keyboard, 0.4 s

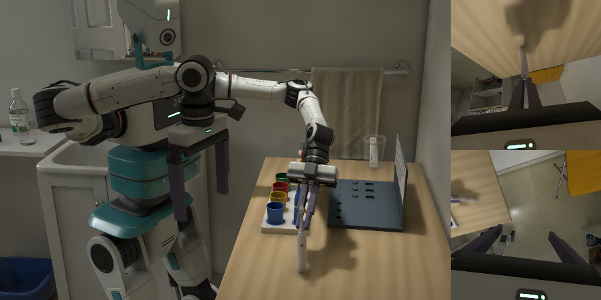R -63 471 977, 0 100 0, -58 0 -82, 128. L 176 675 1240, -27 69 -67, 93 0 -37, 10. Base. Camera 816, -1 35 94, 100 4 0

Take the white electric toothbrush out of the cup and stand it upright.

L> f1 z30
